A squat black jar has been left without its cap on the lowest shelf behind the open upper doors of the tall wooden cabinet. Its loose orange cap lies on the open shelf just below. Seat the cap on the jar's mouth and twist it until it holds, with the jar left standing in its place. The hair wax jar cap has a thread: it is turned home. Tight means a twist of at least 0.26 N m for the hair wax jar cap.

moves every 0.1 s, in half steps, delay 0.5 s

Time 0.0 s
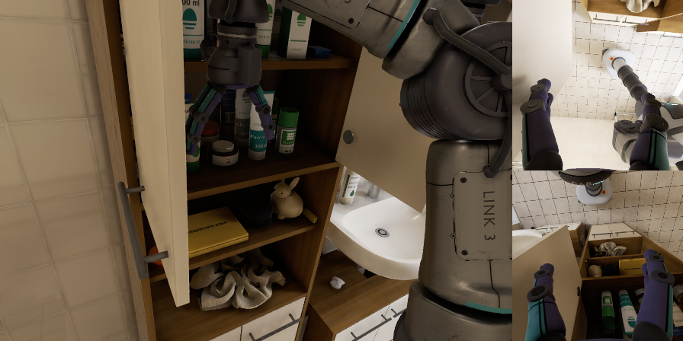C529 R563523355499600500413499451083t500450596i508549597m492549597e608510340 L495532329500600500587500549083t500550596i508451597m492451597e544510314

hold
R500496500 L500494500
R500484500e500484500 L500484500e500484500
R500468500e502466499 L500470500e503466500
R500454500e500456500 L502456499e500456500
R502446499e500456503 L502446499e496456498
R500446500e502456503 L500444500e494456499
R500450500e501454502 L500450500e497456500
R500452500e500456500 L500454500e499456498
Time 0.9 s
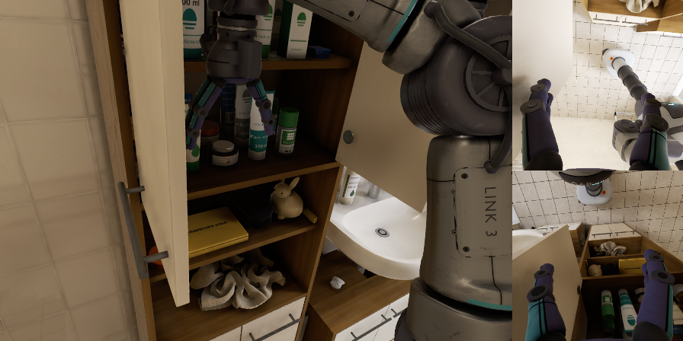C529 R563519355499600500413499451083t500450596i508549597m492549597e607507340 L495529329500600500587500548083t500550596i508451597m492451597e544507314

R500452500e502456499 L500454500e499456498
R500452500e500456500 L500456500e500456500
R499454498e499456498 L500456500e502456499
R500462500e499456496 L502462499e506456501
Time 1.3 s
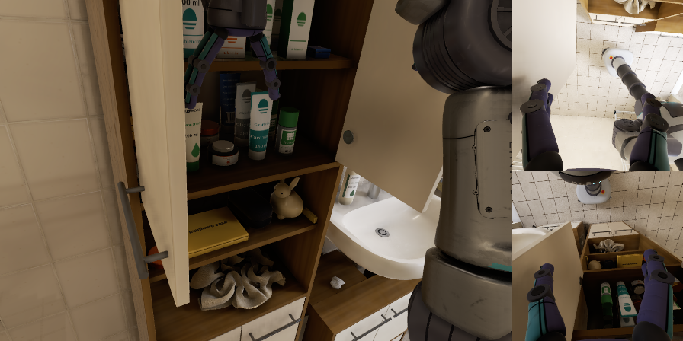C529 R563508355498600500413499451083t500450596i508549597m492549597e607497341 L495517329500600500587500548083t500550596i508451597m492451597e543497314

R500476500e502464496 L502476499e507466502
R500490500
hold
hold
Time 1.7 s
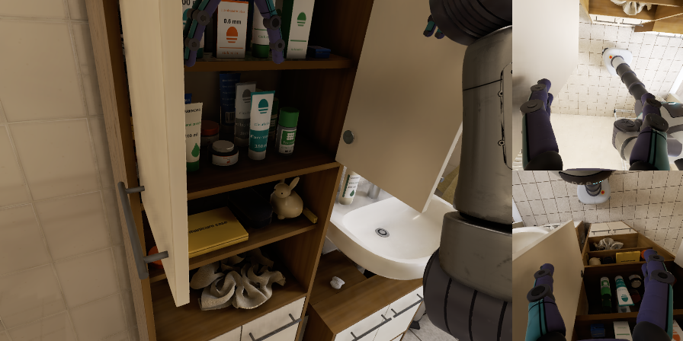C529 R563499355499600500413499451083t500450596i508549597m492549597e607487341 L495508330500600500587500548083t500550596i508451597m492451597e543487314

hold
L504524512497512492500t500499500i500501500m500501500
L509554528492526483500t500496500i500504500m500504500
L513584543487538474500t500495500i500505500m500505500
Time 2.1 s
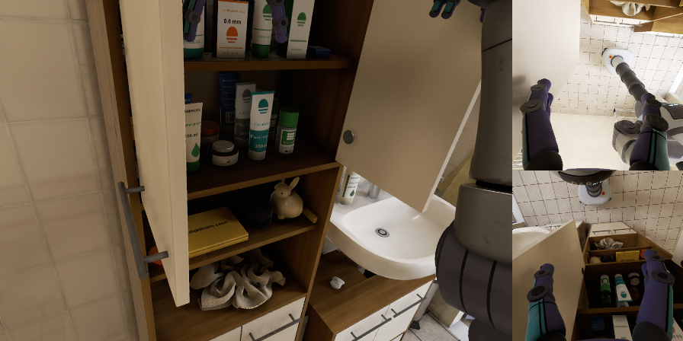C529 R563496355499600500413499451083t500450596i508549597m492549597e608482340 L495505329500600500587500548083t500550596i508451597m492451597e544483314

L514604550485546468500t500495500i500505500m500505500
L514614550483550465500t500495501i500503501m500503501
L510616545483550465500t500481502i500514502m500514502
L503618536485546474500t500499500i500501500m500501500
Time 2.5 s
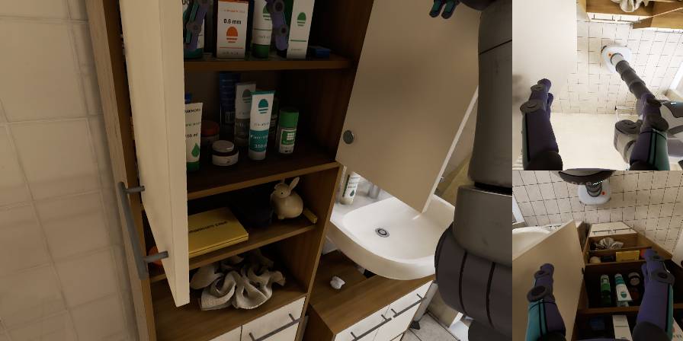C529 R563495355499600500413499451083t500450596i508549597m492549597e608482340 L496510332506600497591496540083t500549596i508452597m492452597e543484316

L495622527488540484500t500491501i500508501m500508501
L487624516492528499500t500509498i500494498m500494498
L479624506496518511500e488550540
L475622497497516515500e488552537
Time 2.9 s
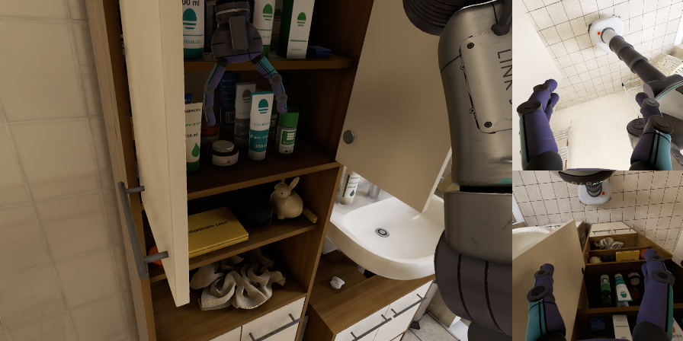C529 R563496355499600500413499451083t500450596i508549597m492549597e608482340 L499534342526594479597476508071t500541597i508458598m492458598e537491325

L470620491498514517500t500503499e483558534
L466620489498514517500i500499500m500499500
L466622489496514518500
L468622492496516518500
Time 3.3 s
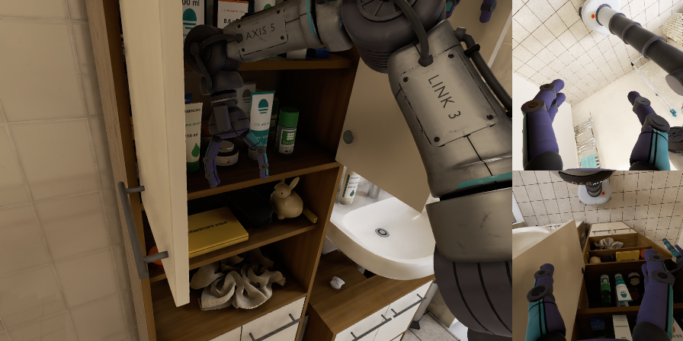C529 R563496355499600500413499451083t500450596i508549597m492549597e608482340 L496561346523592467595472488069t500540597i508460597m492460597e532502334

L468618495499516518500
L474598503508508527500
L481576508520498535500
L489552511532488541500
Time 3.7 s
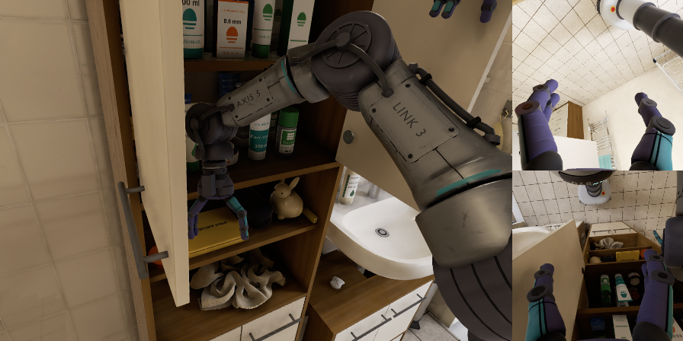C529 R563495355499600500413499451083t500450596i508549597m492549597e608482340 L489587344508592463596484479075t500543596i508457597m492457597e527516341

L494534512539482543500
L497524512543480545500
L497520515545478544500
L496516518545478544500
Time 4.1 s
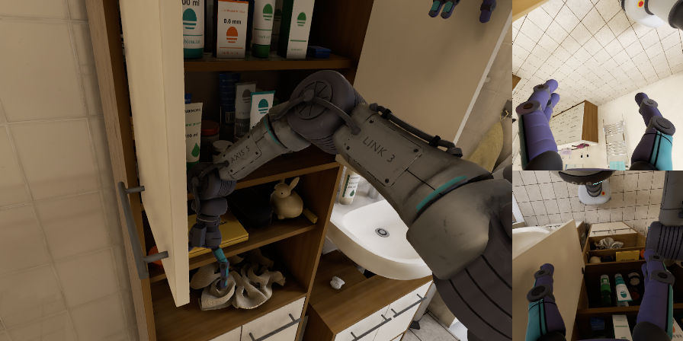C529 R563495355499600500413499451083t500450596i508549597m492549597e608482340 L483609344488594468596503473075t500543596i508457597m492457597e525529344

L498514520543480545500
L499512521543480545500
L499510521543480545500
L499510521543480545500
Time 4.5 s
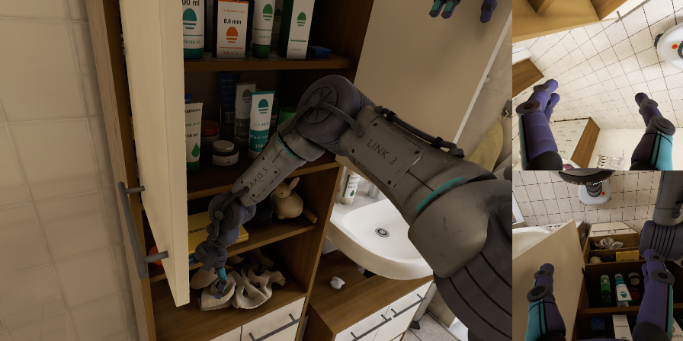C529 R563495355499600500413499451083t500450596i508549597m492549597e608482340 L482615347461592493592539494075t500543596i508457597m492457597e528529345

L499510524543480542500e504554502
L497508525544484527500e488540494
L493506523545492508500
L491506525546504487500
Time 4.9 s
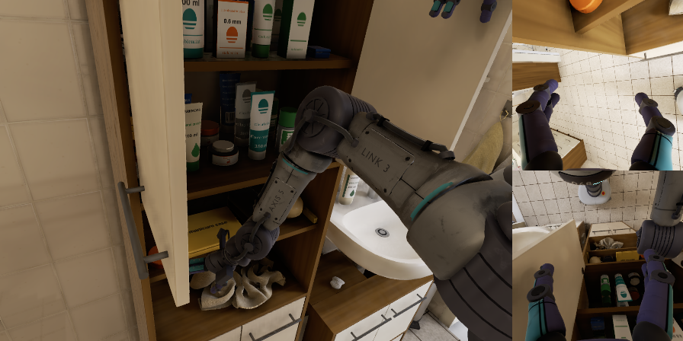C529 R563495355499600500413499451083t500450596i508549597m492549597e608482340 L481618352433573511573564524075t500543596i508457597m492457597e529534346

L491504527548512470500
L491500527549516462500
L490500526549518459500
L488500527549518459500
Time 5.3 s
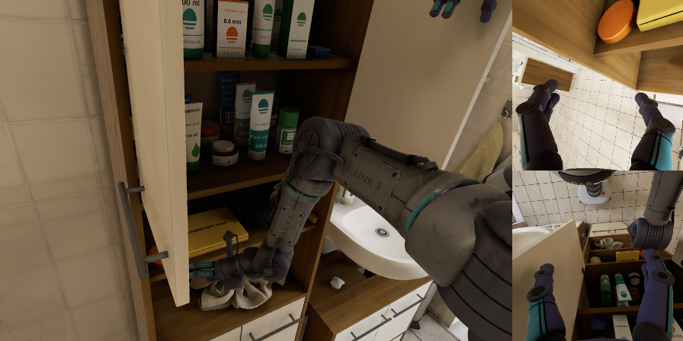C529 R563495355499600500413499451083t500450596i508549597m492549597e608482340 L480619357419554522556564552075t500543596i508457597m492457597e527542345

L488500527546518461500
L492500522538514467500
L495498517530512476500
L499498508517508486500
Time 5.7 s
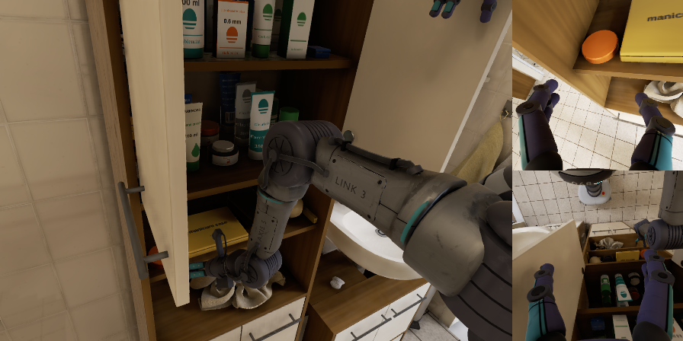C529 R563495355499600500413499451083t500450596i508549597m492549597e608482340 L478620363437559550574526562075t500543596i508457597m492457597e514540337

hold
hold
hold
L491502515
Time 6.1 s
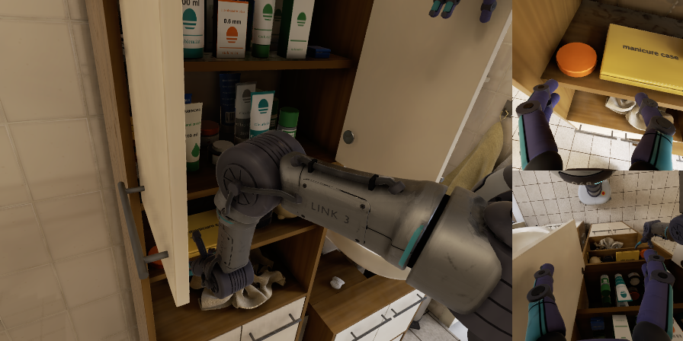C529 R563495355499600500413499451083t500450596i508549597m492549597e608482340 L476620369457554572582490557075t500543596i508457597m492457597e503543327

L481506530
L472508545
L465510553
L465510556
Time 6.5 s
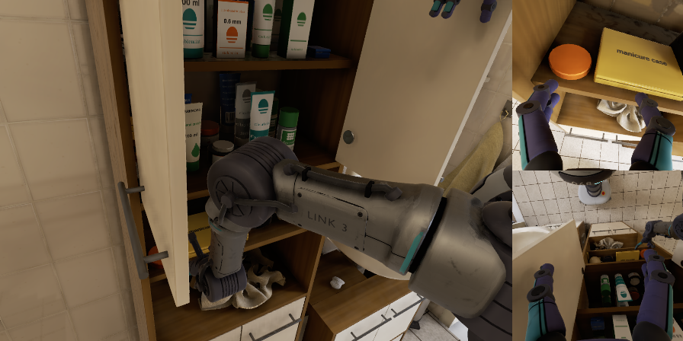C529 R563495355499600500413499451083t500450596i508549597m492549597e608482340 L476620369459553574582487555075t500543596i508457597m492457597e502543326

L467510552
L477508539
L488508520
L495508509
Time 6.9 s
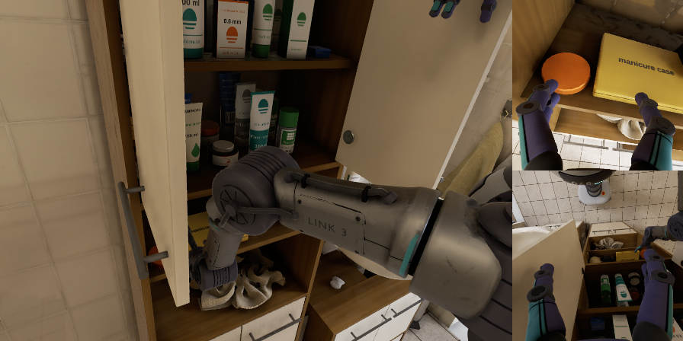C529 R563495355499600500413499451083t500450596i508549597m492549597e608482340 L471622378459553574583487555075t500543596i508457597m492457597e504549327

L498508501
L507508492
L515506483
L521506475
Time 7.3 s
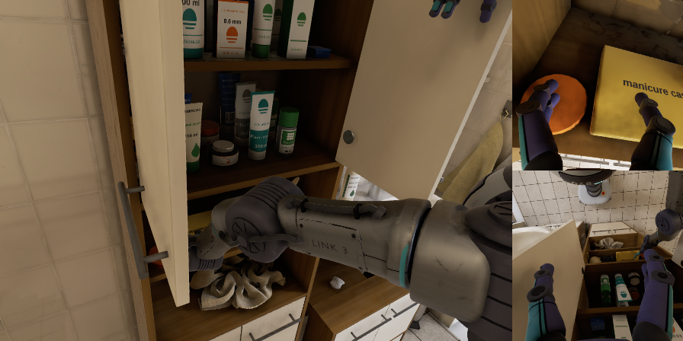C529 R563495355499600500413499451083t500450596i508549597m492549597e608482340 L466624386459553574582487555075t500543596i508457597m492457597e508559327

L525506470
L525506470
L519506475
L510506484
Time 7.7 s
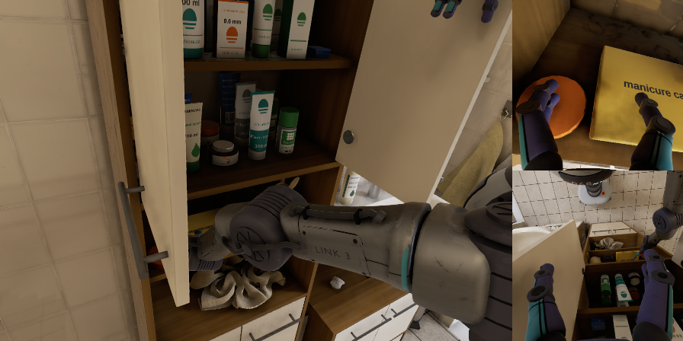C529 R563495355499600500413499451083t500450596i508549597m492549597e608482340 L466624385459552574583488555075t500543596i508457597m492457597e508559327

hold
hold
hold
L503498498
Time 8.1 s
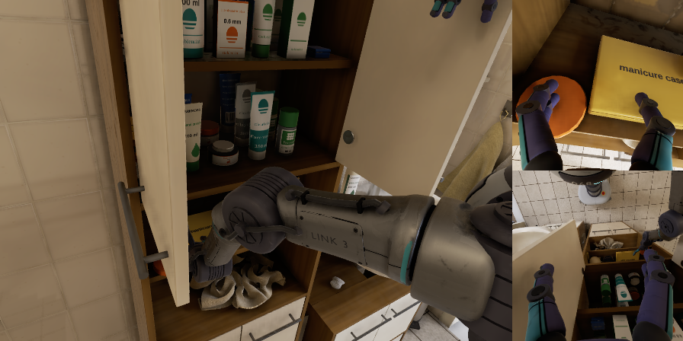C529 R563495355499600500413499451083t500450596i508549597m492549597e608482340 L471624380459552575583488555075t500543596i508457597m492457597e506554327

L502492493499498498500
L491492476496502508500
L484498457489506519500
L477506452486508524500
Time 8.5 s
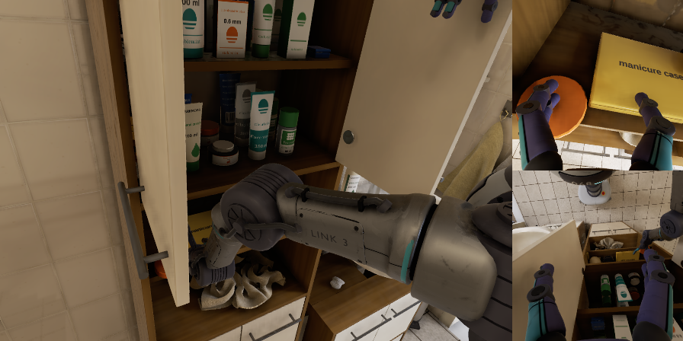C529 R563495355499600500413499451083t500450596i508549597m492549597e608482340 L471624380458552574583488555075t500543596i508457597m492457597e506553327

L473512460486508524500
L480516480491506515500
L490518500
L495516509
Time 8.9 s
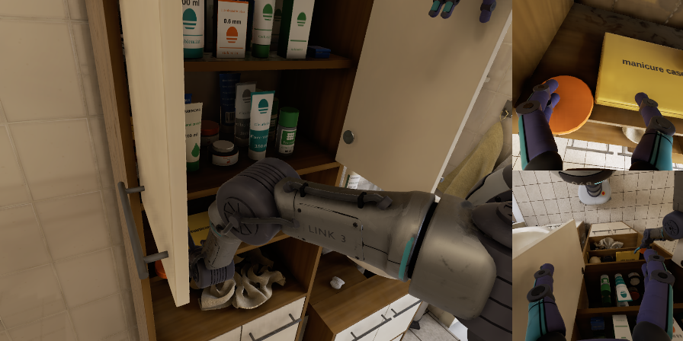C529 R563495355499600500413499451083t500450596i508549597m492549597e608482340 L470624375457553573584495554075t500543596i508457597m492457597e504550326

L495512509
L495508507
L498506504
hold
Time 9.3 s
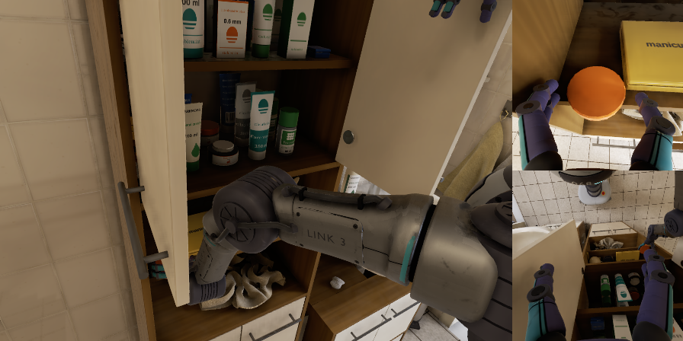C529 R563495355499600500413499451083t500450596i508549597m492549597e608482341 L465627370454553571586508550075t500543596i508457597m492457597e504554325

hold
hold
Lt500493500m500509501
Lm500514502
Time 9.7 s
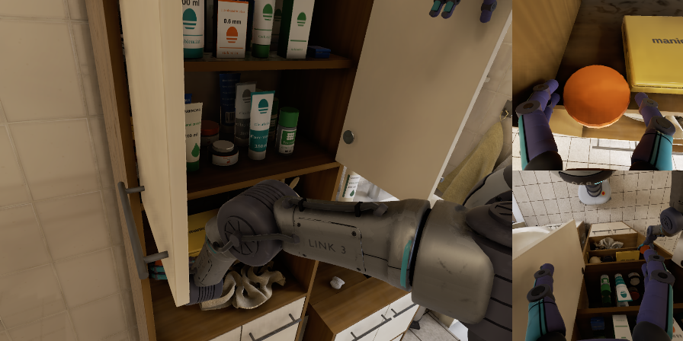C529 R563495355499600500413499451083t500450596i508549597m492549597e608482341 L464629372454553571586508550075t500543596i508457597m492457597e506558325

Lm500513501
Lt500494500m500513500
Lt500493500m500516500
Lm500516500
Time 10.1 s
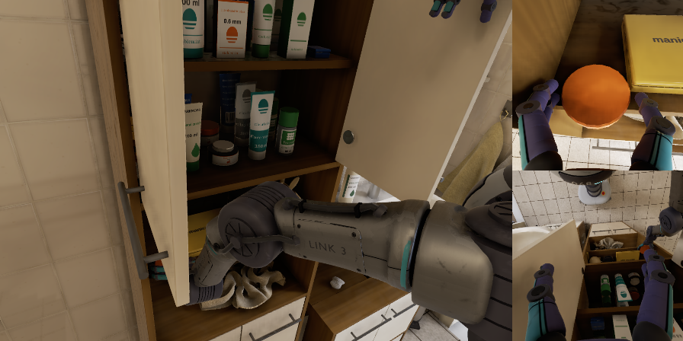C529 R563495355499600500413499451083t500450596i508549597m492549597e608482341 L464629372454553571586508550073t500542596i508457597m492458597e506558325

hold
hold
hold
L505492493
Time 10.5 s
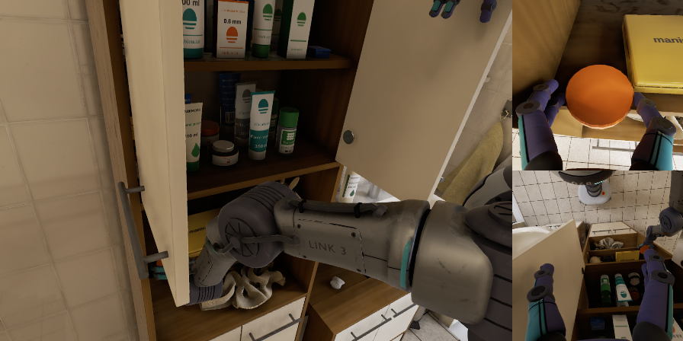C529 R563495355499600500413499451083t500450596i508549597m492549597e608482340 L464629372454553571586508550066t500539596i508457597m492465598e506558325

L512486486e496472508
L527478479
L546470474
L568460470498500501500
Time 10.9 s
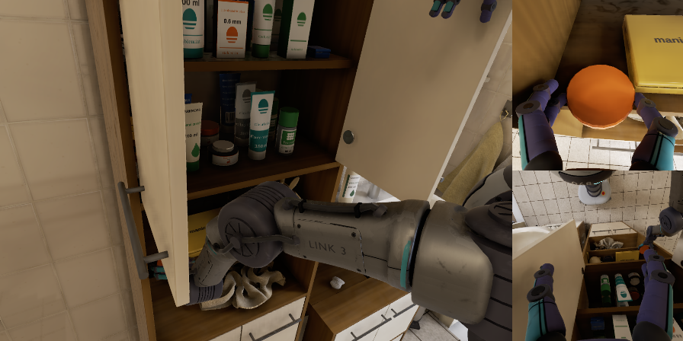C529 R563495355499600500413499451083t500450596i508549597m492549597e608482340 L464629372454553571586508550067t500540595i508457597m492467598e506558325

L582454466
L576460468497502500500
L559470474497502500500
L532484485
